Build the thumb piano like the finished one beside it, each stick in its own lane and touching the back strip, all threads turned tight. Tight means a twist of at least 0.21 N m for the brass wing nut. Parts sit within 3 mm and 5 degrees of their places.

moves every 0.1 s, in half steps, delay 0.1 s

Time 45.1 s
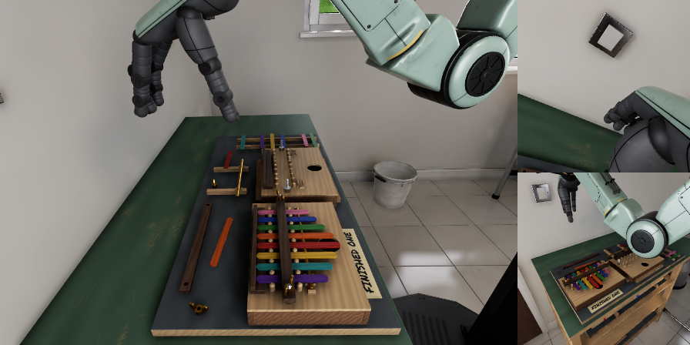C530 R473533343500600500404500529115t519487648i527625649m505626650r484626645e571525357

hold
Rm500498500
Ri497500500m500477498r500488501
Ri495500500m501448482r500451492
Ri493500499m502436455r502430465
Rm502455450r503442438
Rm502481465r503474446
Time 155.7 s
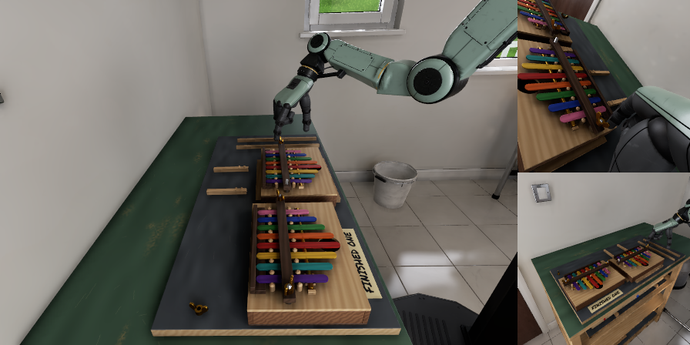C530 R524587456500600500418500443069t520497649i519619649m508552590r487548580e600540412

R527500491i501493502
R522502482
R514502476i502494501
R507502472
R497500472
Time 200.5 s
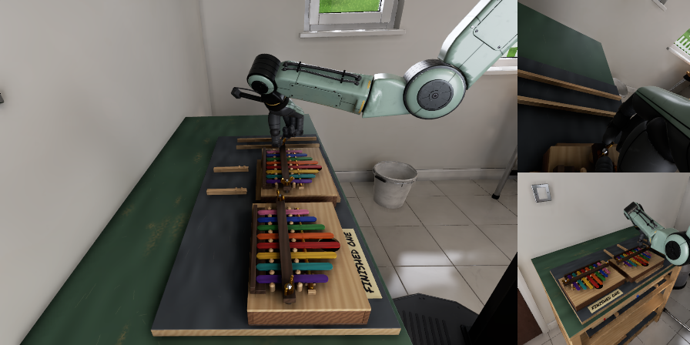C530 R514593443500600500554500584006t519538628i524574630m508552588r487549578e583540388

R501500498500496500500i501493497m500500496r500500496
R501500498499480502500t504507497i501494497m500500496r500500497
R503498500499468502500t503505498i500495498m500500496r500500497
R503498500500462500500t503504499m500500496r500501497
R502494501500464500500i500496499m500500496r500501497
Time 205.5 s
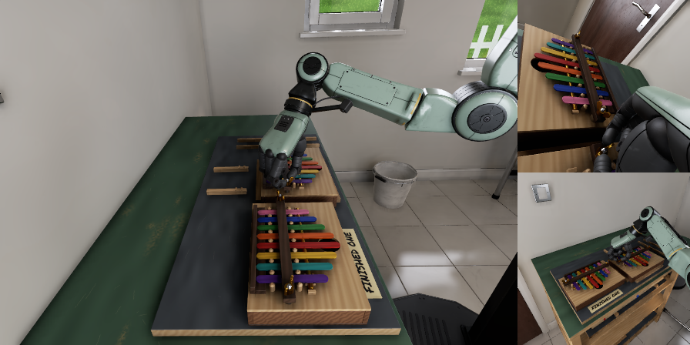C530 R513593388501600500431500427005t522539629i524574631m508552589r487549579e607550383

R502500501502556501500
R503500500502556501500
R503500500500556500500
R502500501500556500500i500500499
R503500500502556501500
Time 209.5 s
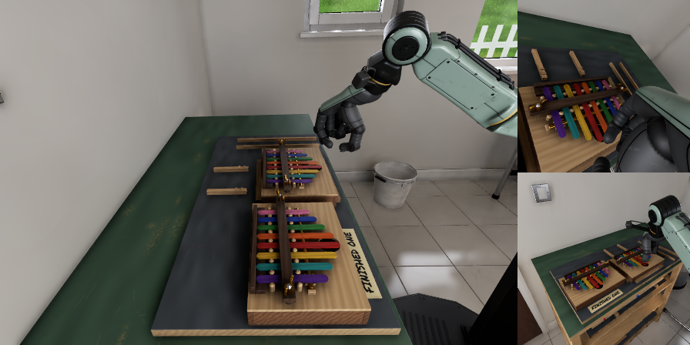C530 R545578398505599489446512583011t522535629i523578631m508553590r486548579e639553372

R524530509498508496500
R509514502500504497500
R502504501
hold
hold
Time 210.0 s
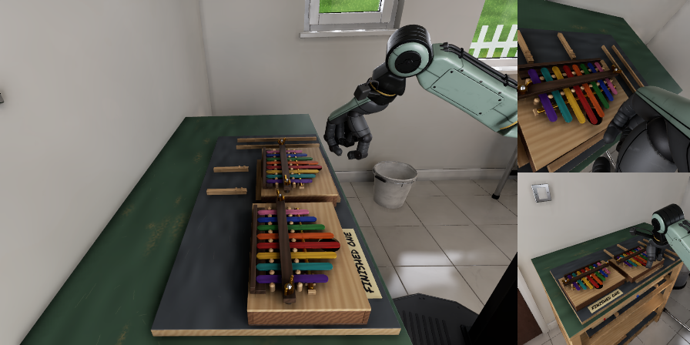C530 R550583400507599487452514586011t522535629i523578631m508553590r486548579e644552371

R500504500t500497500i500503500
R500508500t500494500i499506499
R500510500t500491500i499509499
R499508502t499489502i498510501
R497508500t496489507i498510507
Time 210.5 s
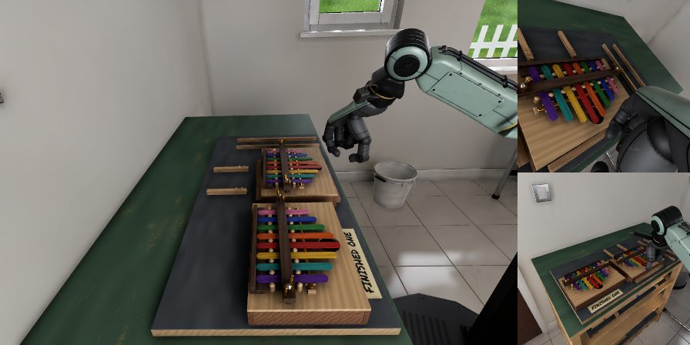C530 R550585400507599488452514586025t522526629i522587631m508553590r486548579e645552371

R498510499t495489512i497510512
R500512500t498490515i498510516
R499512502t500490513i499508512
R499514502t503490507i500509506
R497518500502498501500t503491502i501510501
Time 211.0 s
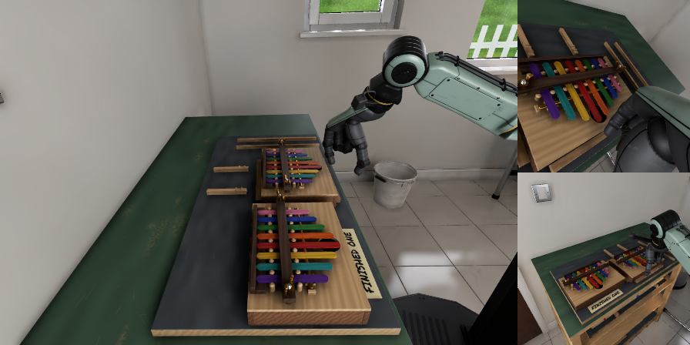C530 R549588400507599488452514586051t519508648i519604650m508553590r486548579e645552371

R494518501t501490500i501511500
R491514498500500500500t499492500i500507500
R491506493
R491502485
R489500478
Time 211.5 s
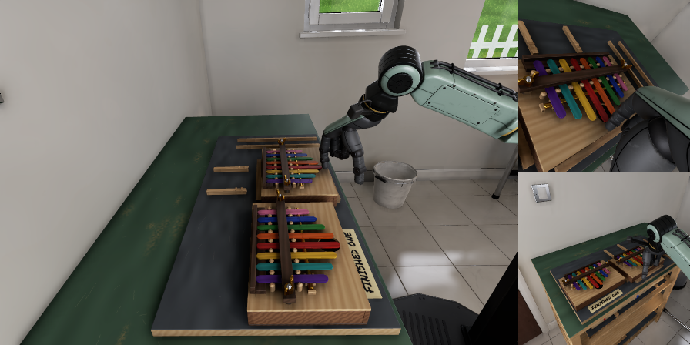C530 R547591399507599488451514586067t520498649i519615650m508553590r486548579e645552371

R486500476
R486500473
R487500474
R487500474
R487500474
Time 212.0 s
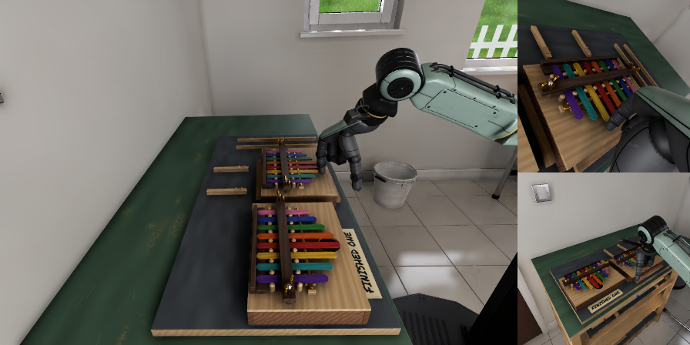C530 R544591392507599488451514586067t520497649i519614650m508553590r486548579e642553372

R486500476
R486500476
R487500474
R487500474
R487498474
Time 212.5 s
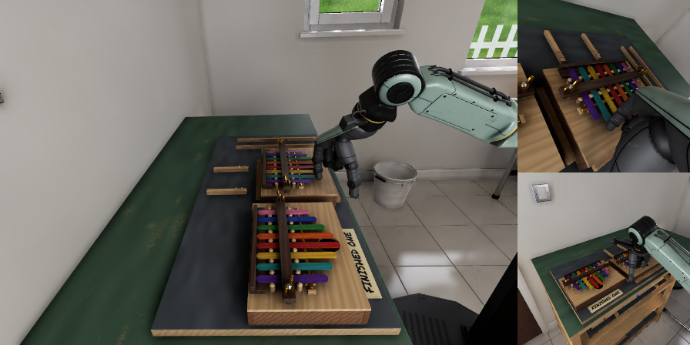C530 R541592385507599488451514586067t520497649i519614650m508553590r486548579e638553373

R487500474
R487500474
R489498476
R498486486
R510476503
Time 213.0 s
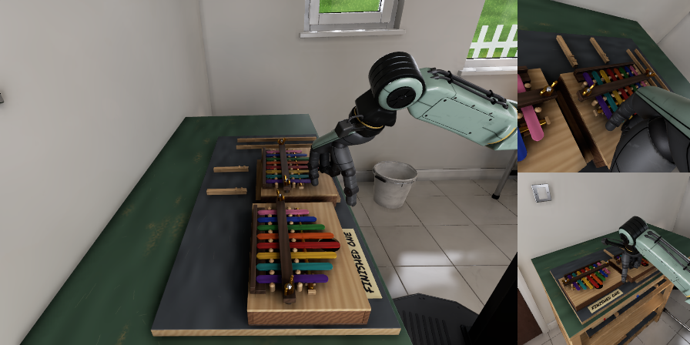C530 R538590378507599488451514586067t520497649i519614650m508553590r486548579e634553373

R521482532
R525494558
R526500570
R526502570
R526502570
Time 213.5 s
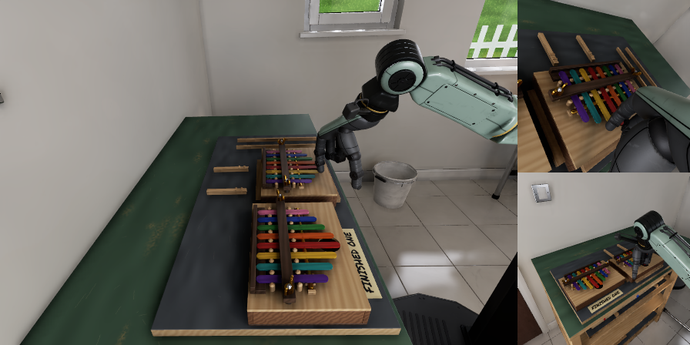C530 R544588393507599487451515586067t520497649i519614650m508553590r486548579e641553373

R525502568
R519508556
R510514542
R498516522
R489512507
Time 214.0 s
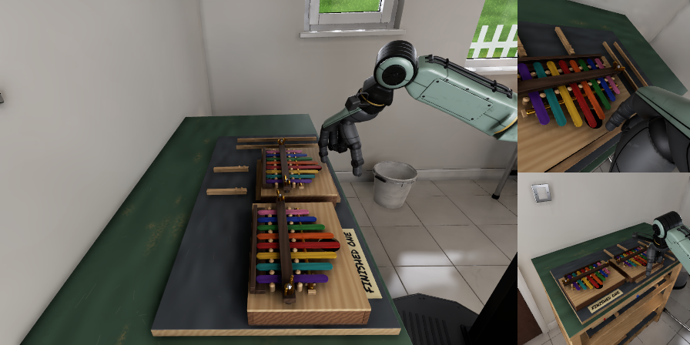C530 R548590406507599487451515586067t520497649i519614650m508553590r486548579e643553370

R487506507
R489502514
R491500521
R490500525
R487500526
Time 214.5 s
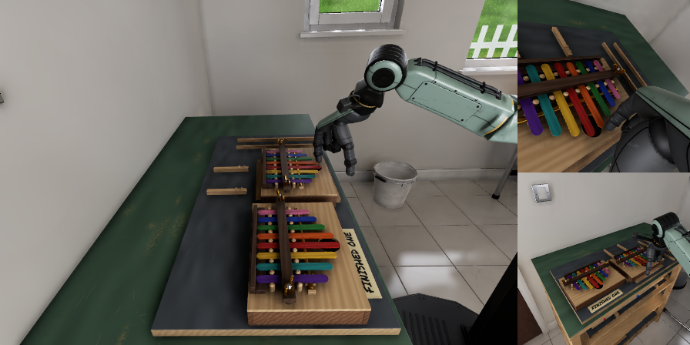C530 R545591410507599488451514586067t520497649i519614650m508553590r486548579e640553370

R486498524
R487498526
R489500527
R487500526
R487500526
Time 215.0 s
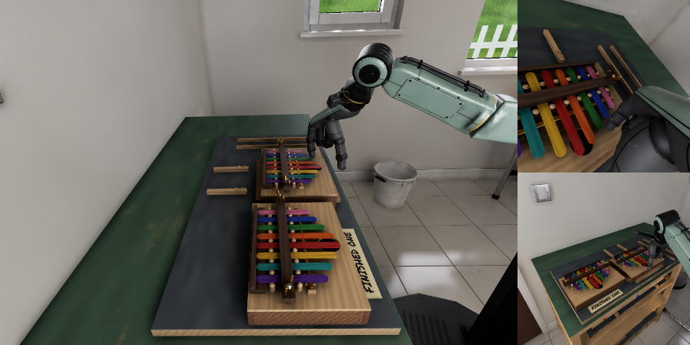C530 R541591418507599488451514586067t520497649i519614650m508553590r486548579e633553372

R487500526
R487500526
R487500526
R487498526
R487498526
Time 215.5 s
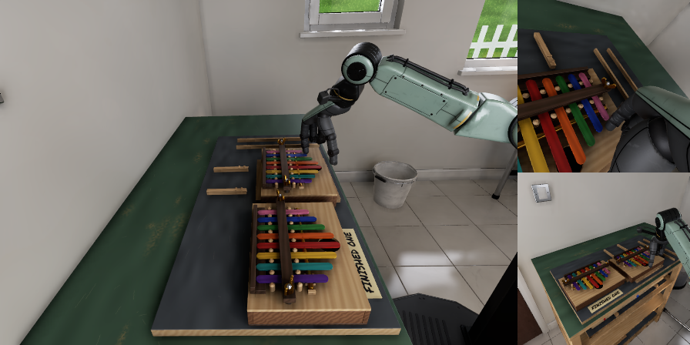C530 R537591425507599488451514586067t520497649i519614650m508553590r486548579e628553374

R490496522
R497482516
R507464508
R509442492502496501500
R502430481502488501500
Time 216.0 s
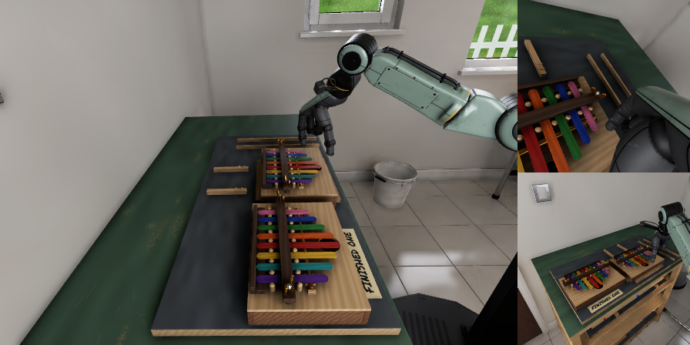C530 R537583428507599488450513585067t520497649i519614650m508553590r486548579e625553376

R483442492502470504500
R464458512503454505500
R453470527503448505500
R452478531503448505500
R454480532504450508500
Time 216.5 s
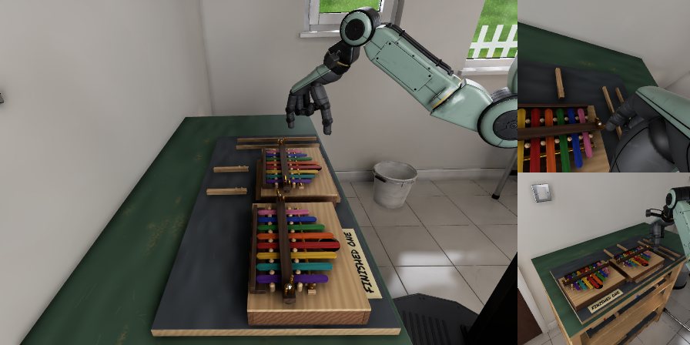C530 R529573430506600493423509563067t520497649i519614650m508553590r486548579e619552380

R452480531504448508500
R453480529504448508500
R453480529504450508500
R463484524505460507500
R473488517503470505500
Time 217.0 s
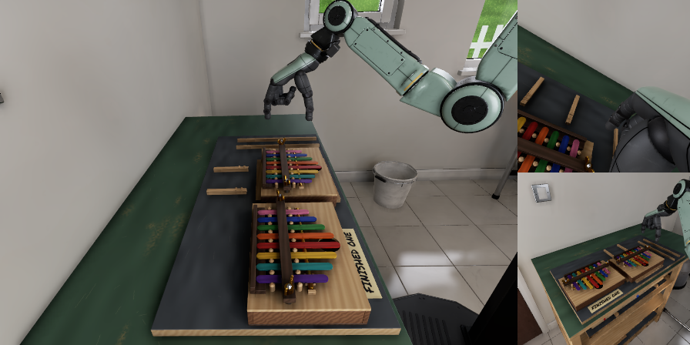C530 R516567439501600499402502519067t520497649i519614650m508553590r486548579e608549391

R488494508500484503500
hold
R500500500
hold
R502502497500500500500
R520508488501496498500
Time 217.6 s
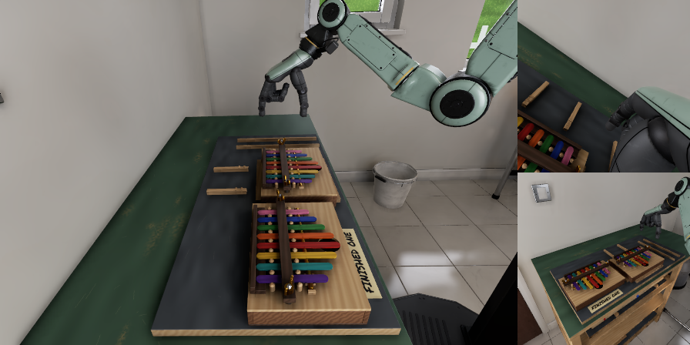C530 R513566441500600500400500509067t520497649i519614650m508553590r486548579e604547395

R543516478501492496500
R565522467499490494500
R577528462499488492500
R584532459500488490500
R584532459500488490500
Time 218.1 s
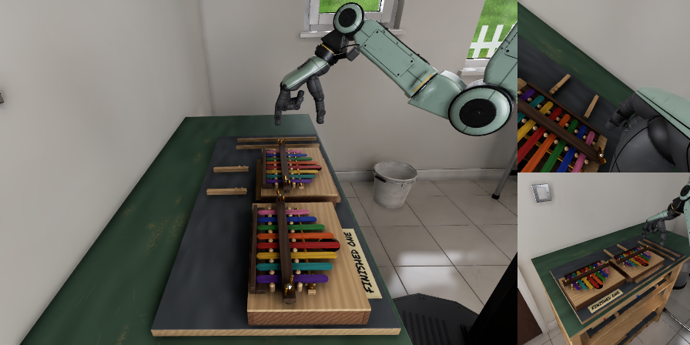C530 R527571434504600501400504502067t520497649i519614650m508553590r486548579e613551388

R582532458499486492500
R582532458499486492500
R576538463499488492500
R561542469499490492500
R536548480
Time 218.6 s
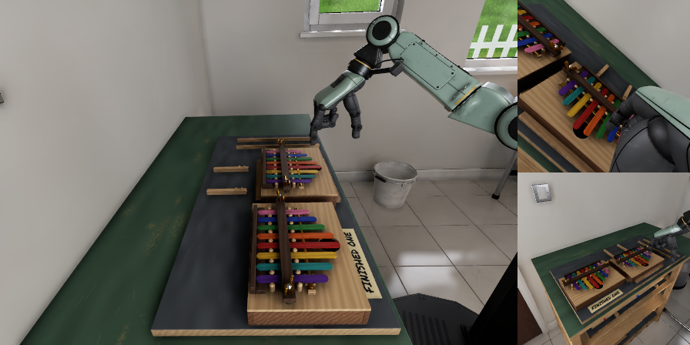C530 R550580423511599502401511489067t520497649i519614650m508553590r486548579e629553375

R511550493500498497500
R496540499
R489524501
R488510508
R490502515
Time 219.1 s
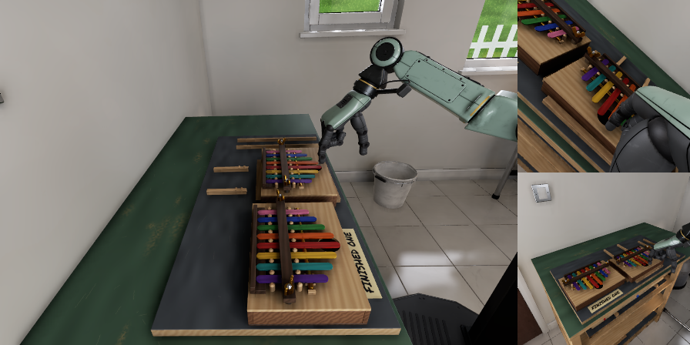C530 R553592421514599502402514487067t520497649i519614650m508553590r486548579e633553371

R489498520
R488500524
R487500526i500502500
R488500524
R488498524
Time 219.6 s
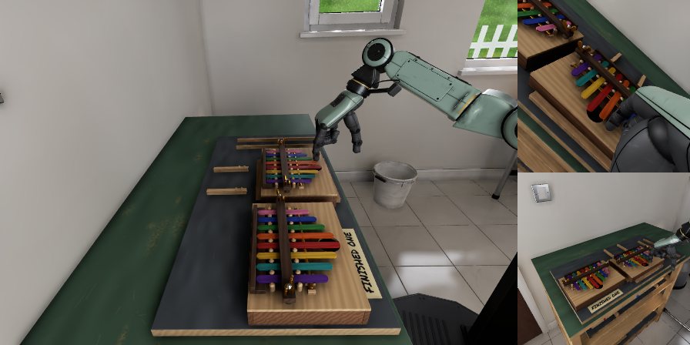C530 R550592427513599502402514487067t520497649i519614650m508553590r486548579e628553376

R487498523
R486500524
R487502526
R487500526
R488498524
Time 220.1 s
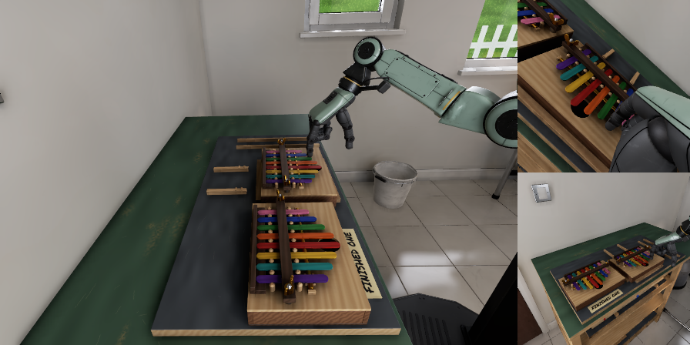C530 R547592433514599502402514487066t520497649i520613651m508553590r486548579e624553381

R488500524
R486500524
R488500524
R490498525
R495492522
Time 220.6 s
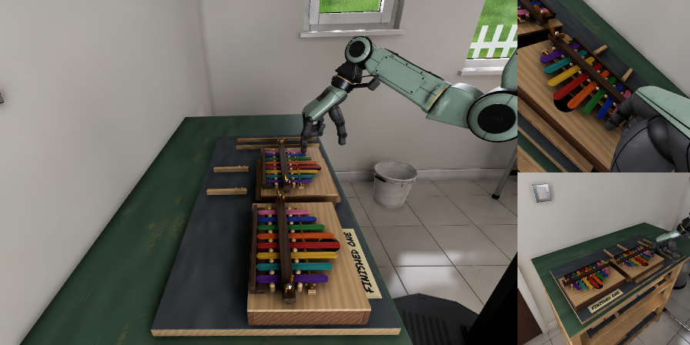C530 R543591440514599502402514487067t520497649i520614650m508553590r486548579e619552386

R499478517
R506458499
R507440482
R485434478500504503500
R457438483501506506500
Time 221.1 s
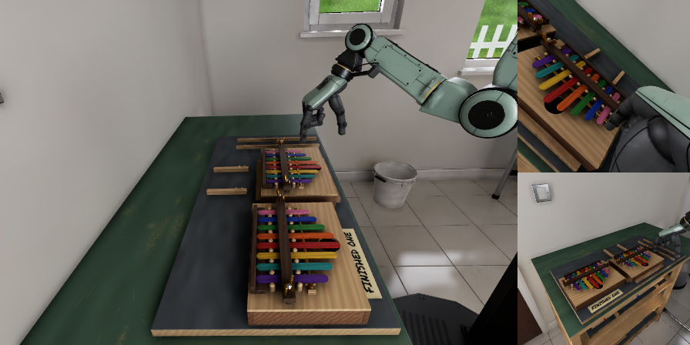C530 R544583441513599502402513487067t520497649i520615650m508553590r486548579e618551388

R430452495498508509500
R412466504497512510500
R408470506498512512500
R414472505498510512500
R432476505500508510500
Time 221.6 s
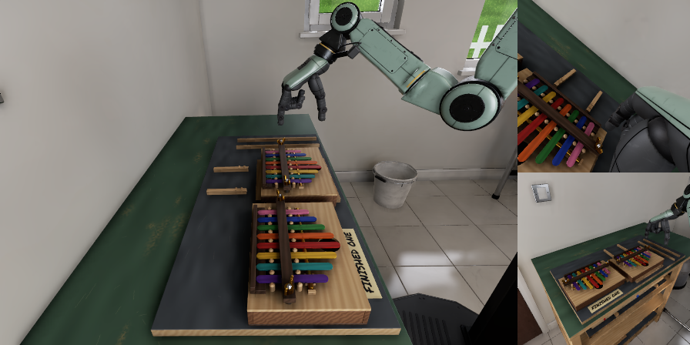C530 R522569440505600500400505496067t520497649i520615650m508553590r486548579e606548395

R453484504501506508500
R476494501
R494498501
hold
hold
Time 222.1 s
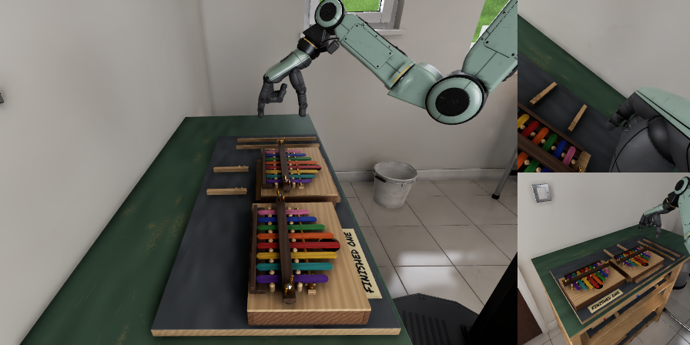C530 R513566440500600500400500500067t520497649i520615650m508553590r486548579e603547396

hold
hold
hold
hold
hold
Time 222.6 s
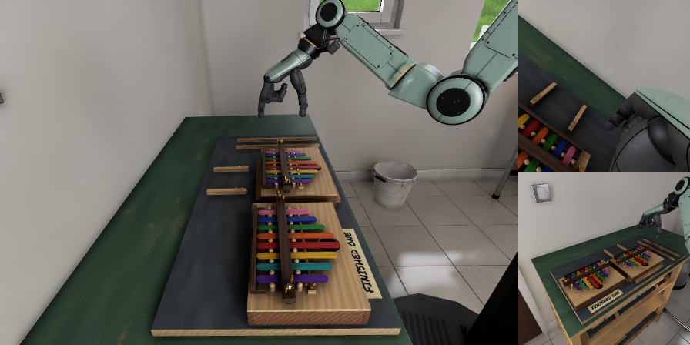C530 R513566440500600500400500500067t520497649i520615650m508553590r486548579e603547396

hold
hold
hold
hold
hold
